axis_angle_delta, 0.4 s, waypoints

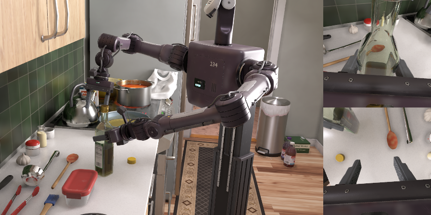R 460 -332 237, 27 11 -96, 59 -81 8, 67. L 517 -195 162, 26 -89 -37, -96 -28 -1, 62. Camera 1264 963 718, -65 -70 -30, -75 66 5

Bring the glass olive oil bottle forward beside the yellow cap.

right position: 0.0 0.0 0.0
left position: 0.0 0.0 0.3; rotation: 0.83 0.36 -0.42 0.1; gripper: 5.1
